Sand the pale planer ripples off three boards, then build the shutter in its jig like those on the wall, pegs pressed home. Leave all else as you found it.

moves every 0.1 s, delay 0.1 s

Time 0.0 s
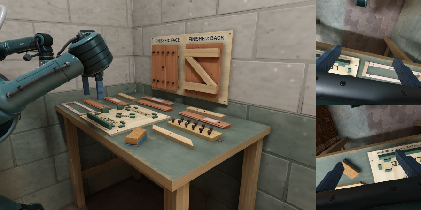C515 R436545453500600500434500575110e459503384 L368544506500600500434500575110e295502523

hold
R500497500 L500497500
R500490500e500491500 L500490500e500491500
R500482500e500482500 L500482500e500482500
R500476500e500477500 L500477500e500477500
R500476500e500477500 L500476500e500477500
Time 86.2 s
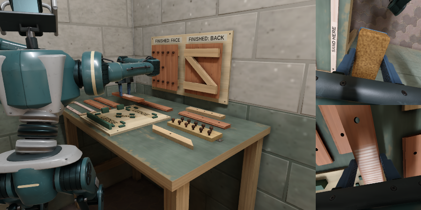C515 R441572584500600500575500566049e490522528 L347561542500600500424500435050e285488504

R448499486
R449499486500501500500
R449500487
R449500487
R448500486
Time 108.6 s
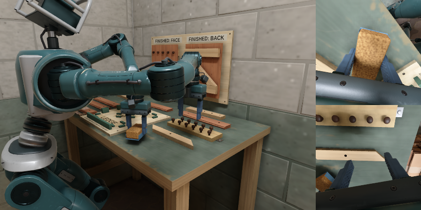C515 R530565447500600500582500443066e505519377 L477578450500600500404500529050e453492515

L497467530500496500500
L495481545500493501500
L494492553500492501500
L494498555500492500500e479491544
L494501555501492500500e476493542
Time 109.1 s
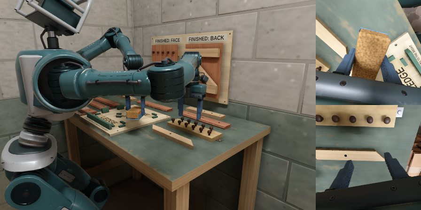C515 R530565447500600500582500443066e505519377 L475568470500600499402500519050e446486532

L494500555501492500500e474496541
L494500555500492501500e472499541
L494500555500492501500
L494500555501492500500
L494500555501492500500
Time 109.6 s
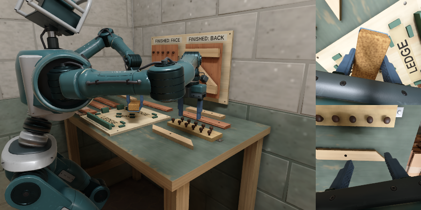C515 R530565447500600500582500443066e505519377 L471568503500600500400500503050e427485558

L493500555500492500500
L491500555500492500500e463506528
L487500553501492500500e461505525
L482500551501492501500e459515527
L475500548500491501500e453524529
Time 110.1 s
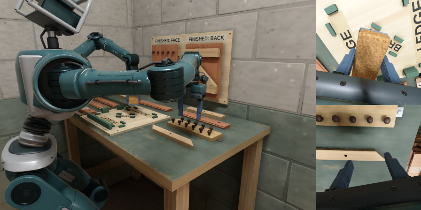C515 R530565447500600500582500443066e505519377 L465568529500600500401500489050e410488571

L468500545500490500500e447531527
L462500539501491500500e444531521
L457500535501491501500e442534515
L455500532500491501500
L454500532500490501500
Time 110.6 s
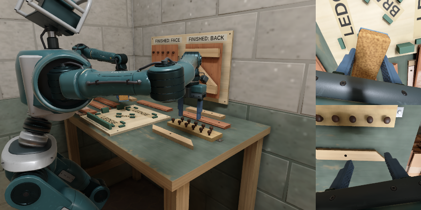C515 R530565447500600500582500443066e505519377 L446568551500600499404500472050e381504583

L454500531501491501500
L454500530501491501500
L454500531500491500500
L454500531500491500500
L456500530500491501500e461532476
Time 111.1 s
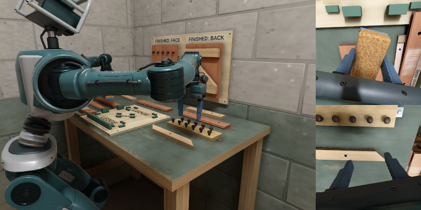C515 R530565447500600500582500443066e505519377 L418569569501600499411501455050e345531576

L458499529501491501500e465519475
L466499524501493501500e474507480
L477499516501495501500e483501487
L489499509
hold
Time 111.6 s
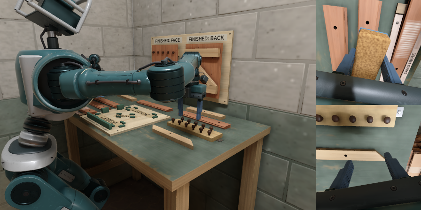C515 R530565447500600500582500443066e505519377 L403569580500600500416500445050e332536566

L500499500
hold
B499499501
L500500500 B496495508
B489487519
B483479529
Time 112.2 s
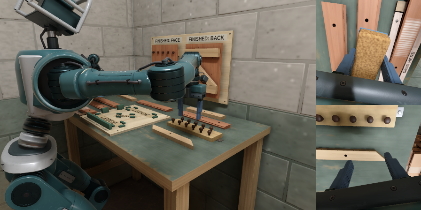C515 R530565447500600500583500444066e506519377 L401569578500600500417500444050e329536561

B480474534
B481475533
B485481526
B492491513
hold
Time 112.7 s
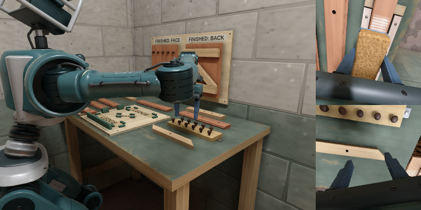C515 R527565447500600500589500453066e510519375 L384568563500600500424500435050e315536540

hold
hold
hold
hold
L494500506
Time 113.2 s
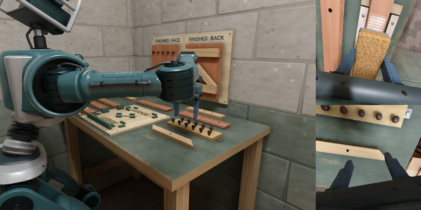C515 R527565447500600500589500453066e510519375 L384568563500600500424500435050e316536541

L487500512e493495493
L478500520e489490489
L472500526e486489486
L469503530e488486487
L470509530e489487488
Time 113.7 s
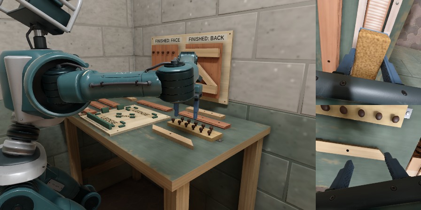C515 R527565447500600500589500453066e510519375 L372569574500600500424500435050e310532535

L479521521
L489532511
L496531504
L499523500
L501516499
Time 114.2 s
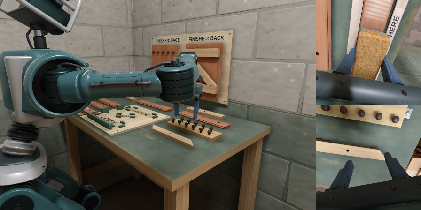C515 R527565447500600500589500453066e510519375 L366582581500600500424500435050e308529532

L501511499
L500508500
hold
hold
hold
L512507486e500504500
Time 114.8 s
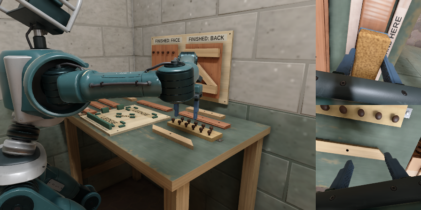C515 R527565447500600500589500453066e510519375 L366583580500600501424501435050e308529532

L523506473e503504503
L529506465
R500500501 L500500502500499500500
L500500502500500500500
hold
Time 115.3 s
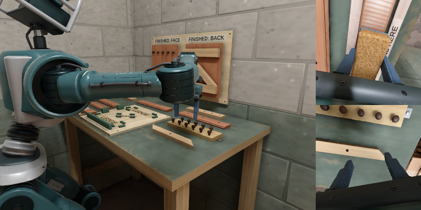C515 R527565447500600500589500453066e510519375 L369583578500600501424501435051e308530532

hold
hold
R493501507500498500497 L500491500
R486501516500497500500 L500479500
R477502526500495500500 L501466499
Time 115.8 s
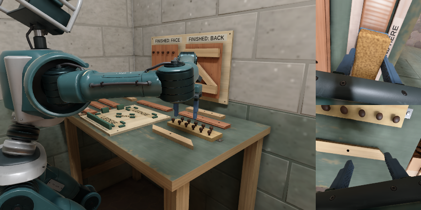C515 R525565449500600500589500455063e511519378 L369581578500600501424501435051e308529532

R471502533500493500500 L504458497
R466503538500492500500 L515459492e509488513
R465503540500492500500 L528467487e513485519
R465504540500492500500 L539481482
R465503539500492500500 L544494479
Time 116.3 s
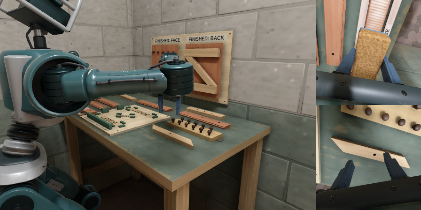C515 R510566466500600500594500466063e512519392 L375563574500600501424501436051e311525537

R465503539500493500500 L546500477
R465503539501493501500 L546500477
R464503539501492501500 L546500478
R465502539500492500500 L542500480
R466502538500492500500 L532500485
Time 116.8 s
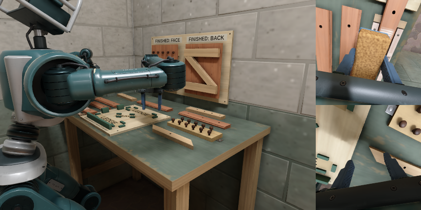C515 R491568487500600500598500480063e510519415 L400561562500600501424500435050e327523552

R469502535501493500500 L522500490
R476502527501495500500 L511500495
R483502518500496500500
R491501509
hold
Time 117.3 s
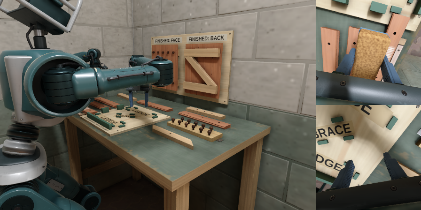C515 R476569503500600500600500491063e502519433 L410561558500600500424500435050e336523558

hold
hold
B500500501
B500501506
B501501516
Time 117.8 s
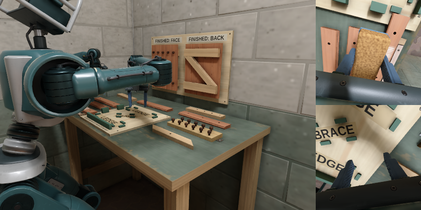C515 R475569503500600500600500492063e501519434 L410561558500600500424500435050e336523558

L500500500 B502502528
B502503539
B503504548
B503505557
B503506565
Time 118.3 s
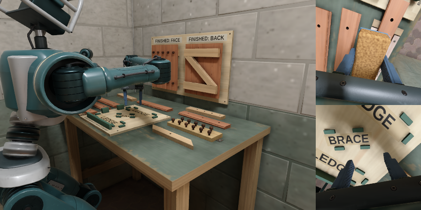C515 R467569514500600500600500503063e501519448 L396561560500600500432500427050e322523552

B504506572
B504506575
B504506578
B504507579
B504507578
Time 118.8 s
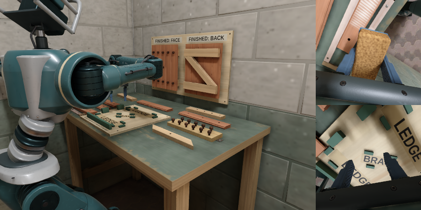C515 R440569536500600500595500532063e490519487 L358561560500600500456500410050e287523528

B504506575
B504506570
B503505563
B503505557
B502504548
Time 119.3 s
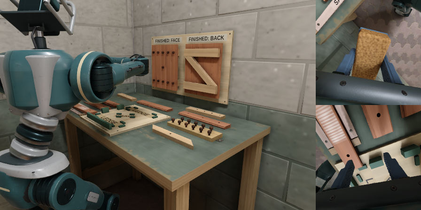C515 R411569549500600500583500556063e473519513 L326561550500600500481500402050e267523502

B502503538
B502502527
B501501515
hold
hold
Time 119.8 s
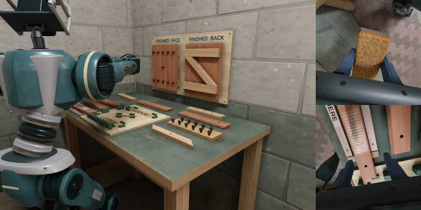C515 R399569552500600500576500565063e466519521 L314561544500600500492500400050e262523491

hold
hold
hold
R495501499499500499500
R489503498498500498500
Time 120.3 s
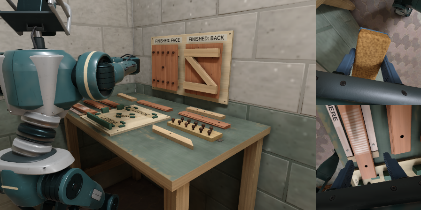C515 R398569551501600499576500565063e465519521 L314561543500600500492500400050e262523492

R487504497498500498500
R489503498498500499500
R494502499
hold
R500500500
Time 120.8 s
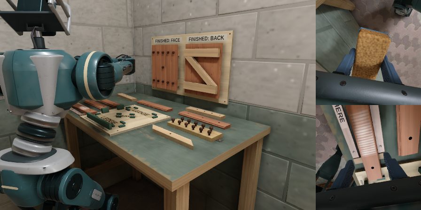C515 R394570550503600497576500565063e460520522 L314561543500600500492500400050e262523492

hold
R500501500
R500509500
R500517500
R500520500
R501519499
R501516499
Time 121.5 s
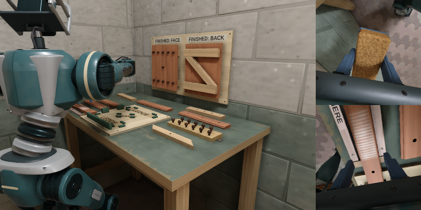C515 R394576550503600496576500565063e460523522 L314561543500600500492500400050e262523492

R500515499
R500514500
R500513500
R500508499
hold
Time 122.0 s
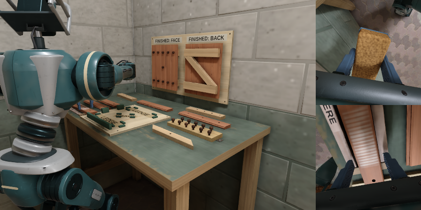C515 R394584550503600496576500565063e460527522 L314561543500600500492500400050e262523492

hold
hold
R500500501500500500460
R500500501500500500460
R500500500500500500460
R500500499500500500460
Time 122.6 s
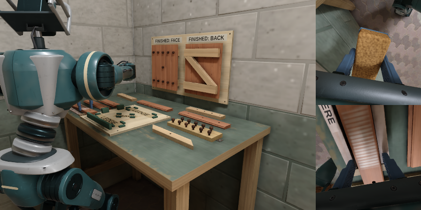C515 R394585550502600497576500565054e460527522 L314561543500600500492500400050e262523492

R500500500500500500490
R500500500500500500490
R500495500500500500490
R500486500
R496476505
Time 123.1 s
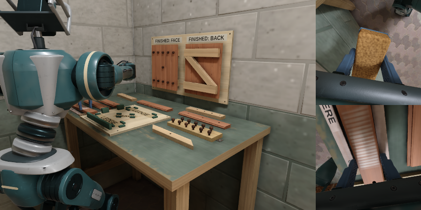C515 R394584550503600496576500565049e461527522 L314561544500600500492500400050e262523492

R490469512501500500500
R482473521502500501500
R474485530502500502500
R473502532502500502500
R477517527502500501500
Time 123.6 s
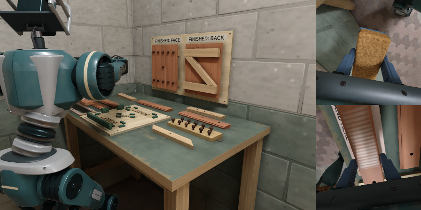C515 R384573562501600498576501565049e446521523 L314561543500600500492500400050e262523492

R486525517502500501500
R494524507
R499516502
R500507500
hold
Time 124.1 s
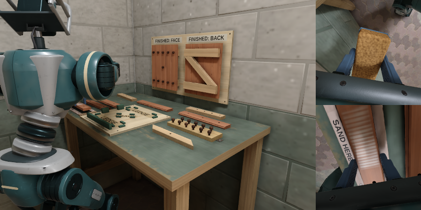C515 R380583567500600500576500565049e440526523 L314561543500600500492500400050e262523492

hold
hold
R499505499
R497510498
R497511498
R499509499
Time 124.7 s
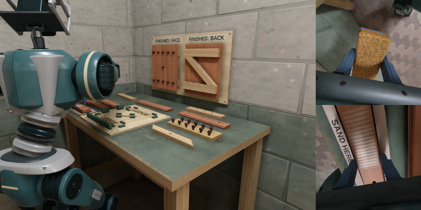C515 R379585566500600500576500565049e440527523 L314561543500600500492500400050e262523492

hold
R500506500
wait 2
R500501500
R500497500
R500492500
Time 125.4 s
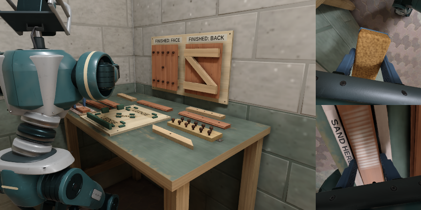C515 R379586566500600500576500565049e440528523 L314561543500600500492500400050e262523492

R500489499
R500492499
hold
hold
hold
